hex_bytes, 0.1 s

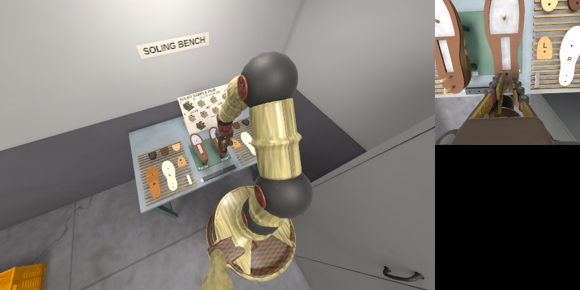R 39 801 480, 0 100 0, 91 0 41, 18. Base. Camera 955, 0 85 53, 100 0 0

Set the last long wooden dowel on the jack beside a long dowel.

7F8801790800800800DD1800800800
